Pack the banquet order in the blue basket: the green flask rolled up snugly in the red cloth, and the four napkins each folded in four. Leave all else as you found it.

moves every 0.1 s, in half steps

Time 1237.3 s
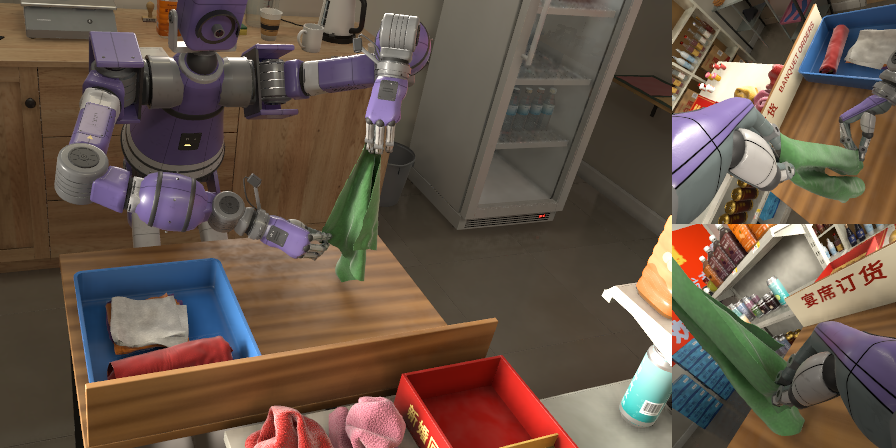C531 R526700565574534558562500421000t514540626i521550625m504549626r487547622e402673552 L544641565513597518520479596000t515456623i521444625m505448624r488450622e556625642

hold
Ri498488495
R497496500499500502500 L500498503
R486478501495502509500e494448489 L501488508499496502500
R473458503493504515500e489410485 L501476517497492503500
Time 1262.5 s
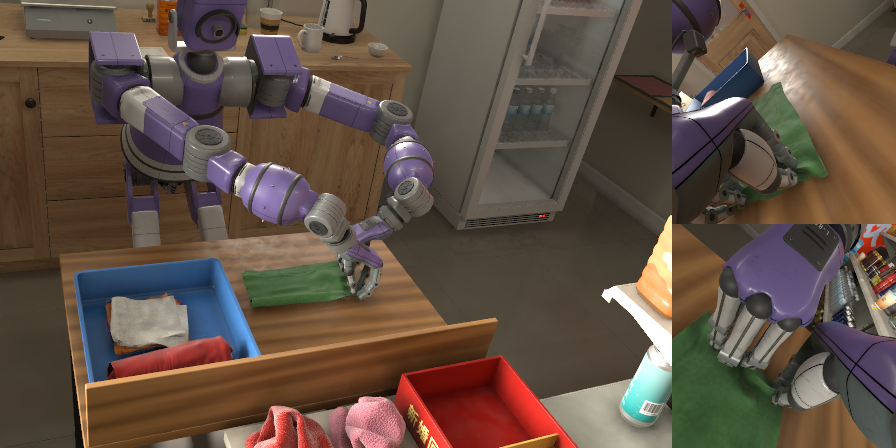C531 R549726558504599490594499533000t515540625i519553626m504549626r487547622e459667580 L544725578489599488593514534000t514465625i521451625m504450626r487453621e564668659

Lt501492499
L497510500500500503500t501494499i499501500m500501499
Lt502488497i499505499m501504498
L498510499t503481493i498510496m501506497
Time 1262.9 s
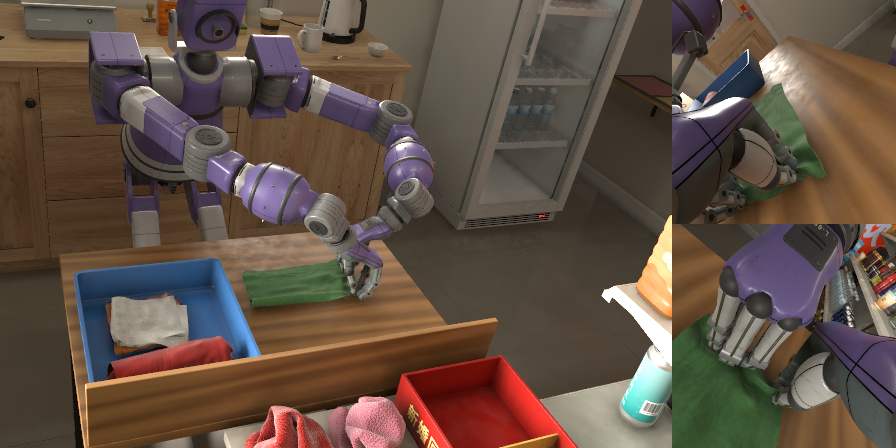C531 R549726558504599490594499533000t515540625i519553626m504549626r487547622e459667580 L543725578488599488593515534000t514463625i521450625m504451626r487453621e564668659

Lt503475490i498513494m501508496
hold
hold
hold
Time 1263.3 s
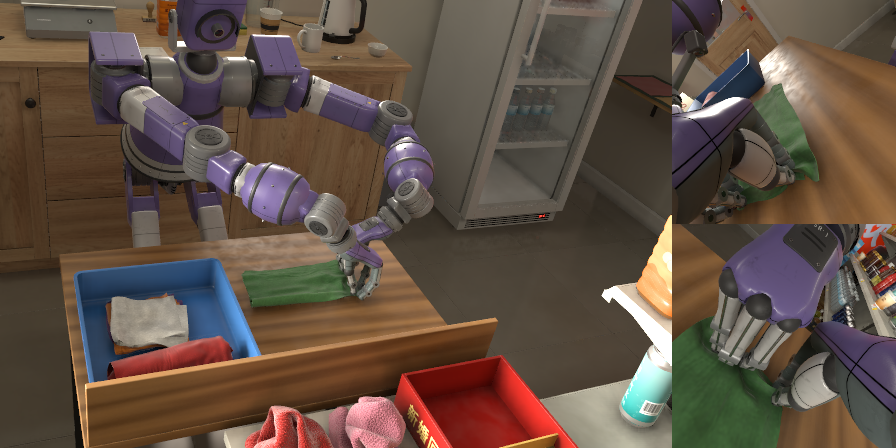C531 R549726558504599490594499533000t515540625i519553626m504549626r487547622e459667580 L543725578488599488593515534000t512462625i518450625m504452626r487453621e564668659

hold
R500496497 L500498500
R500486497 L498488499501500498500
R500478497 L498478499500500497500
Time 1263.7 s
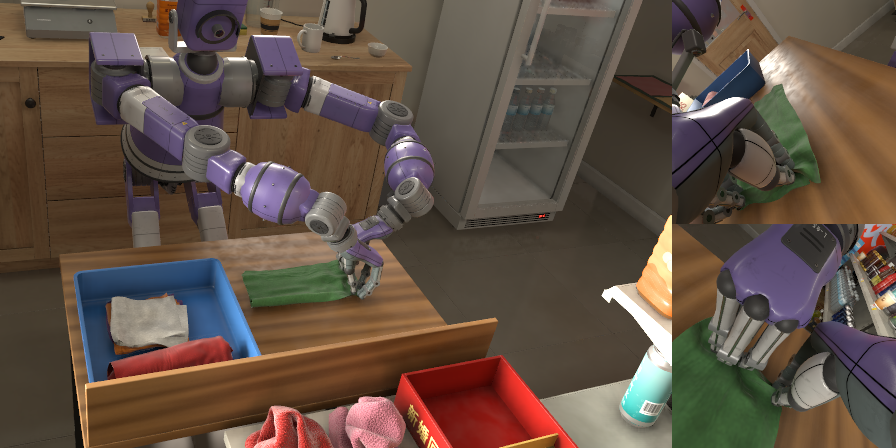C531 R549724557504599490594500533000t515539625i519553626m504549626r487547622e458666580 L543724578489599489593514534000t512462625i518450625m504452626r487453621e564668659

R498474499 L497474500
R498472499499500502500 L497472500500500497500
R498474499500500503500 L497474500500500497500
R497476500499498504500 L496474499500498497500
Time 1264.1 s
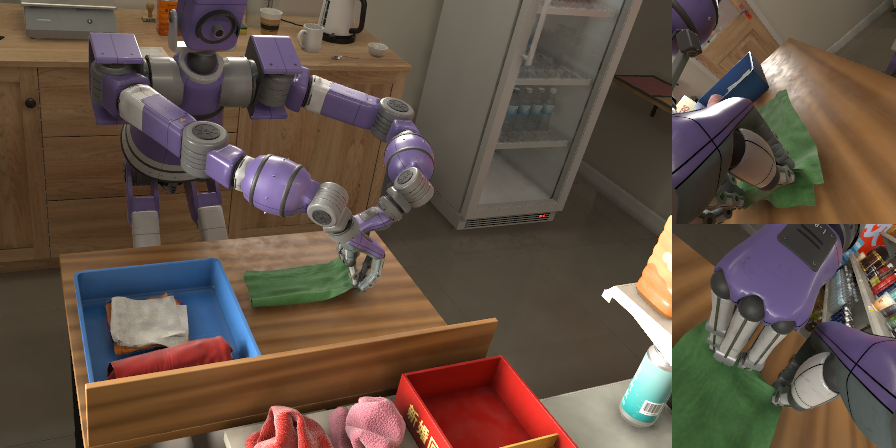C531 R549719557502599490594501533000t515539625i519553626m504549626r487547622e458663578 L543719578491599489593513534000t512462625i518450625m504452626r487453621e564666660

R496476499 L493476499500498497500
R494474498499498502500 L491476498498498496500
R493478496500498503500 L491478498
R496486499 L496486499500498497500
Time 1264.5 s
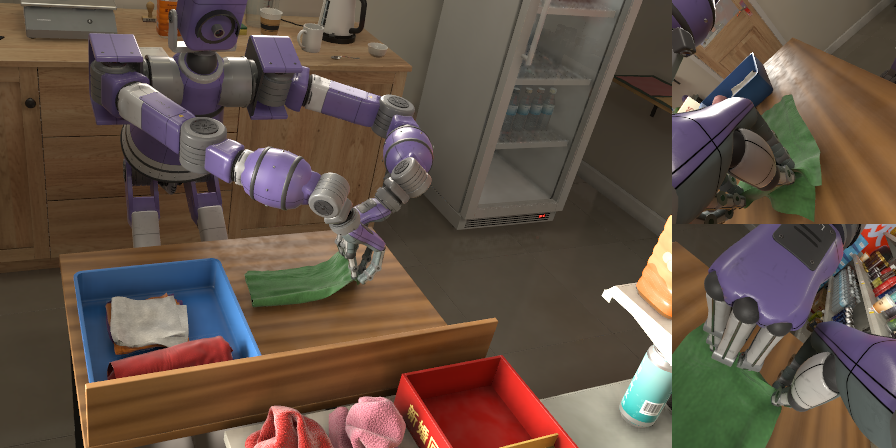C531 R548714557501599489594503534000t515539625i519553626m504549626r487547622e457660577 L541714577493599488593511535000t512462625i518450625m504452626r487453621e565664661

L499494502
R500500500
hold
hold
R500510500 L500504500
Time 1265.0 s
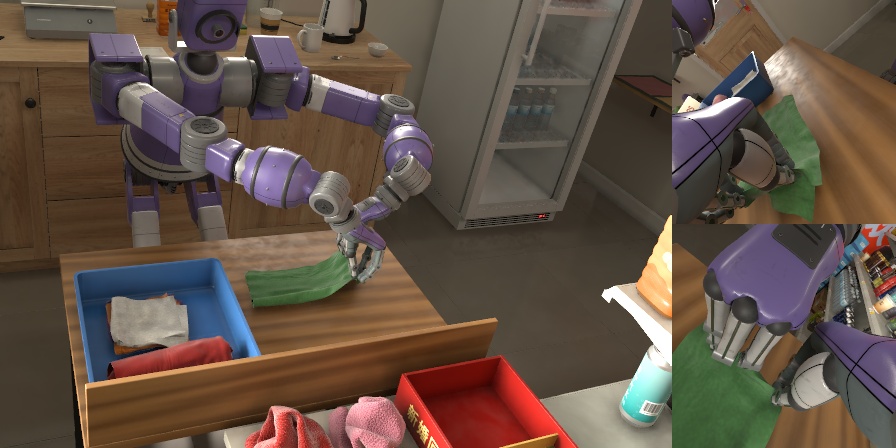C531 R548713557501599489594503534000t515539625i520553626m504549626r487547622e457660577 L541713577494599488593510536000t512462625i518450625m504452626r487453621e565664661

R502518501500502500500 L500508500
R503524500 L503510500
R503522500498502499500 L504510501501500498500
R504522501500502497500 L504512501
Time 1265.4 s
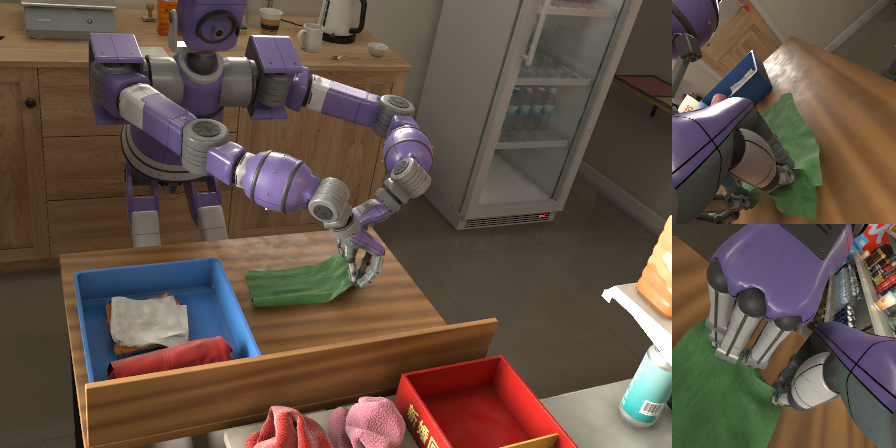C531 R548717557501599489594503533000t515540625i520553626m504549626r487547622e458662578 L542715577494599488593510536000t512462625i518450625m504452626r487453621e565665661

R503520500 L503514503501500498500
R503520500 L505514504
R503518500 L505514504501500498500
R503520500500500497500 L507516504501502498500
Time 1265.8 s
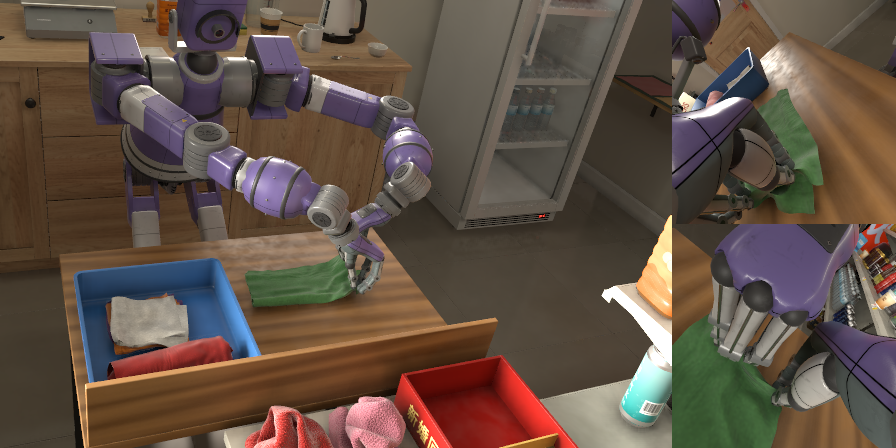C531 R549721557501599490594502533000t515540625i520553626m504549626r487547622e459665580 L543718578495599489593509536000t512462625i518450625m504452626r487453621e565665661

R503518503 L507518504
R502518501 L507520504501502498500
R502516501501500498500 L507518504503502497500
R502510501 L506512502
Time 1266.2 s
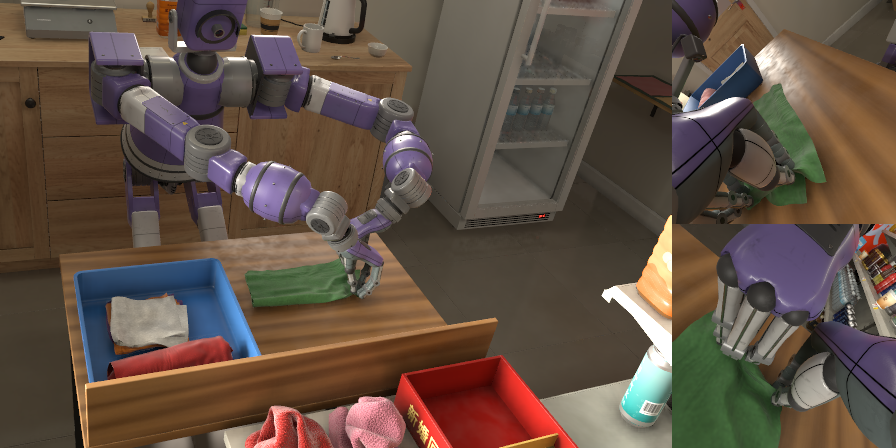C531 R549725558503599490594501533000t515539625i520553626m504549626r487547622e459667581 L544721578496599490594508535000t512462625i518450625m504452626r487453621e564667660

hold
hold
hold
R502500494498504499500 L503500497500504500500
R502500489498510499500 L505500494500508500500
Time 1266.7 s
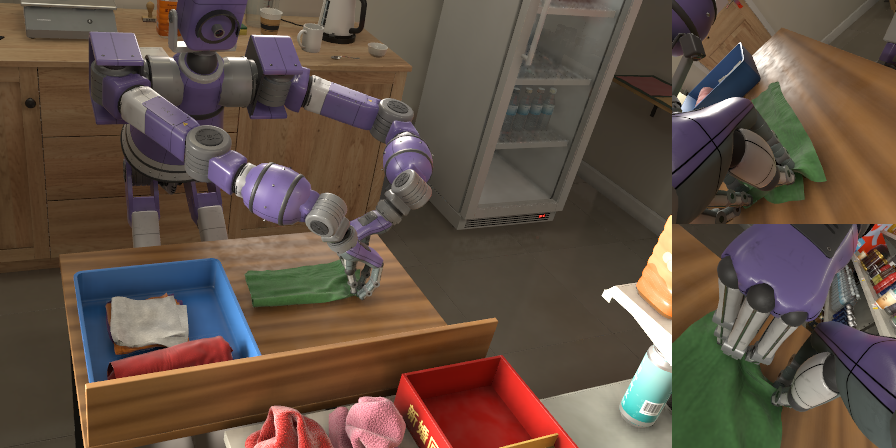C531 R550725558503599490595500532000t515539625i520553626m504549626r487547622e459667581 L545723578496599490594507533000t512462625i518450625m504452626r487453621e564667660

R502500486497512500500 L506500490497510500500e499496486
R499500486497512500500 L506500490497510500500
R501500487498512499500 L508500491500510500500
R501500487498510499500 L507500492500508500500
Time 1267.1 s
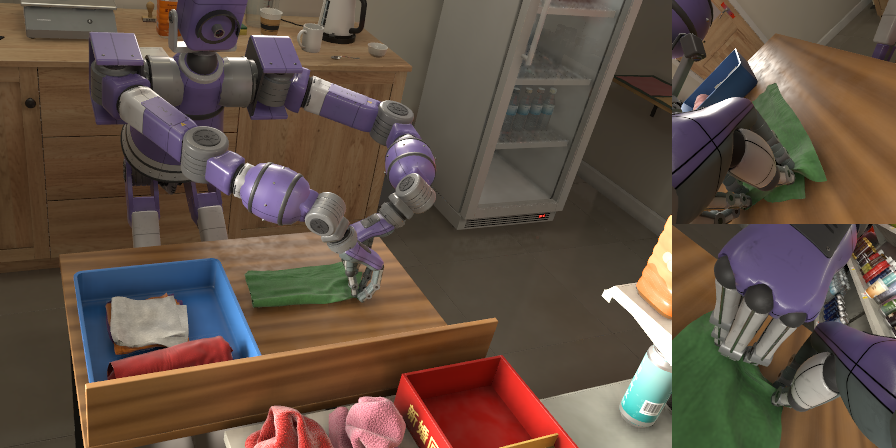C531 R550725555503599489597500524000t515539625i520553626m504549626r487547622e458667579 L546723576495599490596507526000t512462625i518450625m504452626r487453621e564667655

R501500490
L503498500500502500500
R500500497500502500500
hold
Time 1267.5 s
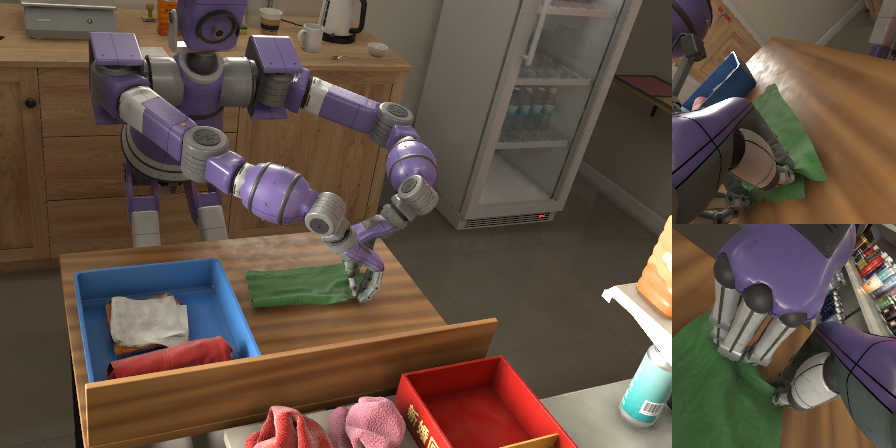C531 R550725554503599488598500522000t515540625i520553626m504549626r487547622e458667579 L546723575495599490597508524000t512462625i518450625m504452626r487453621e564667654

L499500502
R498502499 Lt505476491
Lt505485495i503505498m500500498r500494501
Lt504503498i503491500m500487500r499482502
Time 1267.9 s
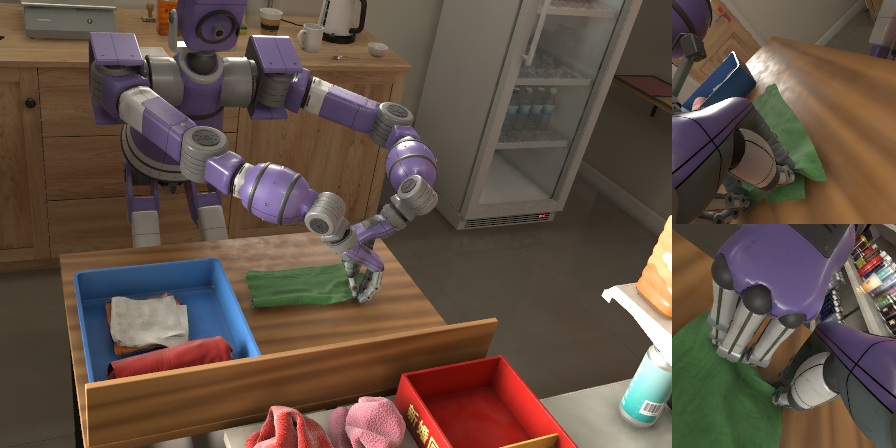C531 R550725554503599488598500521000t515540625i520553626m504549626r487547622e458667579 L546723575495599490597508524000t512462625i519450625m504451626r487452621e564667654

Lt503515499i502480500m500476501r498475502
Lt502519500i500480501m501480500r500482500
Li500485500m500488499r502491498
Lt500506501i500494500m500497499
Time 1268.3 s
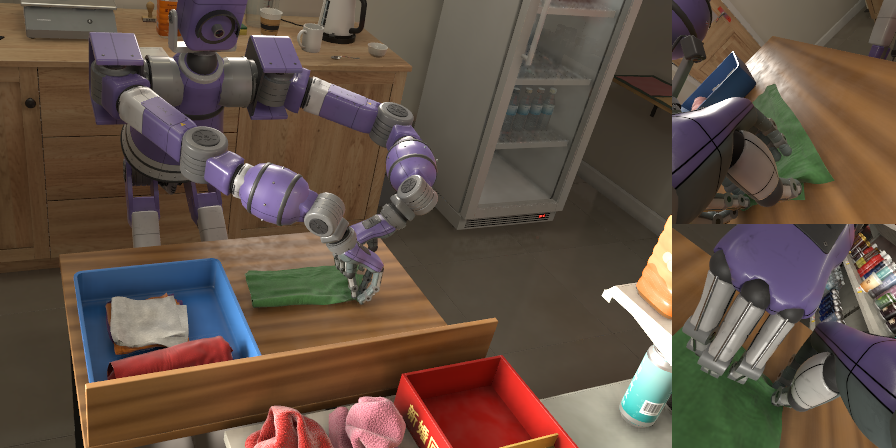C531 R550725554503599488598500521000t515540625i519553626m504549626r487547622e458667579 L546723576495599490597508524034t515478624i521430626m504428626r487428622e564667654

Lt500501500m500500499
Lr500499500
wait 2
L500500500500504497500
L500500500500508497500
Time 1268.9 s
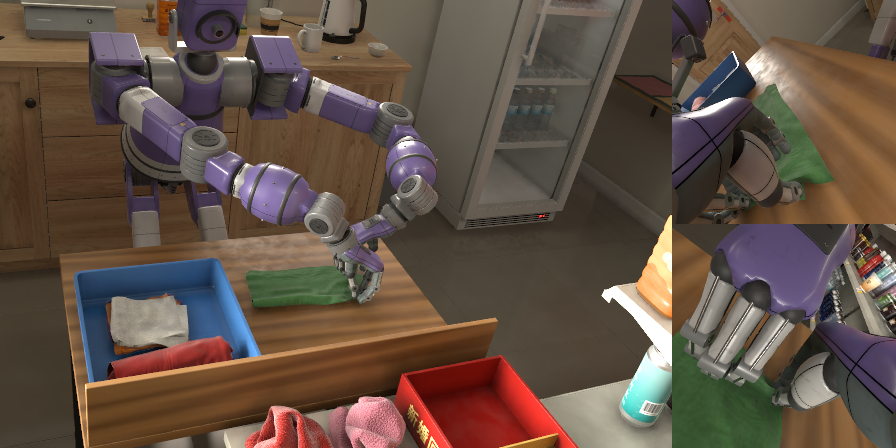C531 R550725554503599488598500521000t515540625i519553626m504549626r487547622e458667579 L546723576495599490597507523036t515479624i521427626m504428625r488427621e564667654

L498500499501510498500
L500502497501510498500
L500502497501510498500
L500502500501510498500
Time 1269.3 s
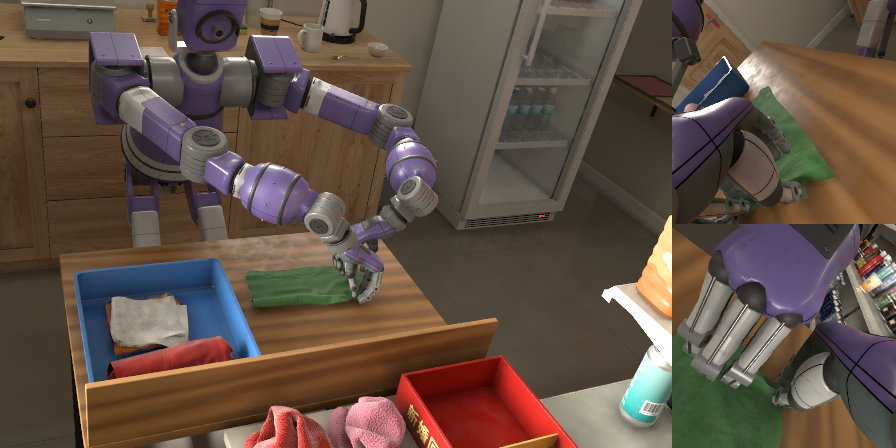C531 R550725554503599488598500521000t515540625i519553626m504549626r487547622e458667579 L546723575496599491598506516036t515479624i521427626m504428625r488427621e563667651

L498500499501510498500
L500500500501510498500
L498502499500510500500
L498502499500508500500
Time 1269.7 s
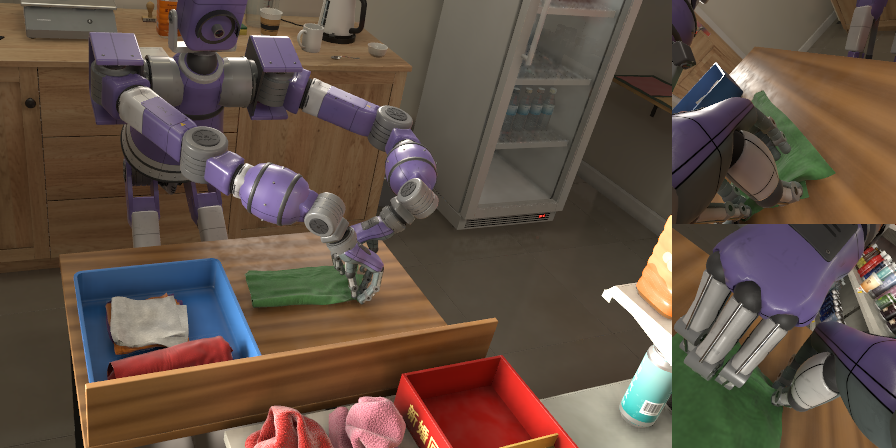C531 R550725554503599488598500521000t515540625i519553626m504549626r487547622e458667579 L546723575496600492599505509036t515479624i521427626m504428625r488427621e563668649

hold
L500500500501502498500
hold
hold
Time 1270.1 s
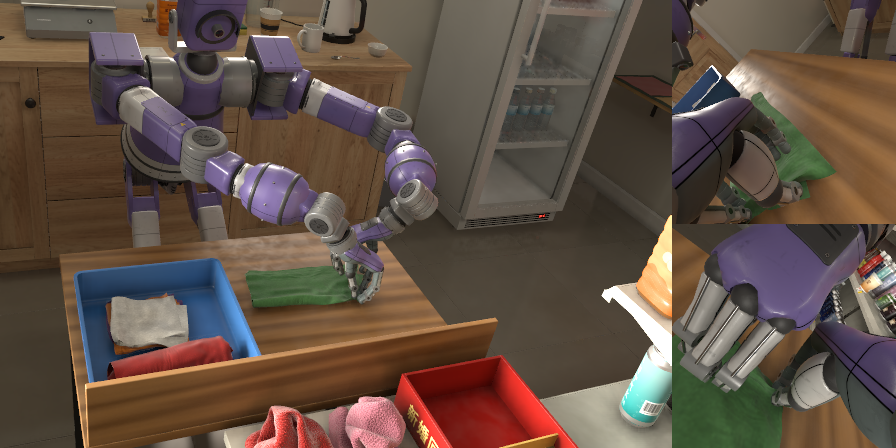C531 R550725554503599488598500521000t515540625i519553626m504549626r487547622e458667579 L546723575496600492600504507036t515479624i521427626m504428625r488427621e562668648

L503506500499500504500
L503512500498500509500
L503514500499500510500
L503510500499500507500
